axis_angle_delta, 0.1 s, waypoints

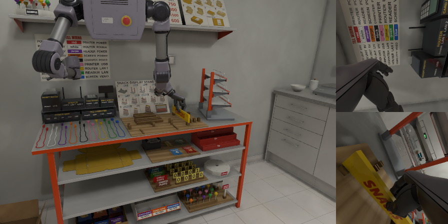R 343 -416 79, -41 -10 -91, 26 -97 -1, 7, tips 14 34 124, 21 56 126, 5 56 125, -11 40 62, -27 37 56. L 235 435 354, 5 86 -51, -98 -6 -21, 96, tips 15 12 123, 26 -105 124, 5 -106 125, -16 -106 122, -40 -102 103. Base. Camera -1224 -105 555, 95 -13 -29, -13 -99 2

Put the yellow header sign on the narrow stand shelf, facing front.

right position: -0.1 0.0 0.1; rotation: -0.95 -0.18 -0.27 0.7; gripper: 0.0; thumb: 0.2 1.9 -0.7; index: -0.1 -1.0 -0.4; middle: 0.0 -0.9 -0.4; ring: 0.0 0.0 -0.3; little: 0.0 0.0 -0.2
left position: 0.0 0.0 0.1; rotation: -0.91 -0.03 -0.40 0.4
base: 0.0 -0.1 0.0
